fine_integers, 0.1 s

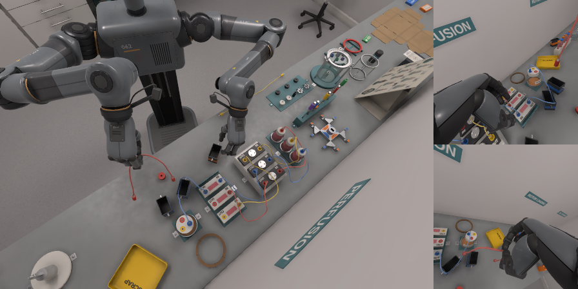R 586 -80 1236, 0 0 -100, 96 -27 0, 0, tips 18 37 108, 24 50 110, 6 44 65, -13 42 58. L 544 194 1066, -1 -31 -95, -100 0 1, 32, tips 17 -22 123, 26 -71 124, 6 -71 124, -13 -40 67. Base. Camera 822 46 1780, -37 16 -92, 27 96 6
58627,-7979,123568,25058,18924,48,0,1762,3714,10829,2418,5018,10976,560,4412,6549,-1348,4229,5769,54393,19401,106581,20473,-20502,3066,3248,1695,-2195,12337,2575,-7134,12436,560,-7052,12419,-1309,-4000,6654,0,0,0

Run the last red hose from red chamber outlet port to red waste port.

58060,-7720,123948,25004,18884,104,0,1761,4239,10569,2319,4445,10617,560,4413,6540,-1334,4205,5785,53871,19668,106822,20486,-20522,3174,3262,1717,-2124,12361,2592,-7202,12420,560,-7066,12404,-1322,-3999,6664,-123,0,51
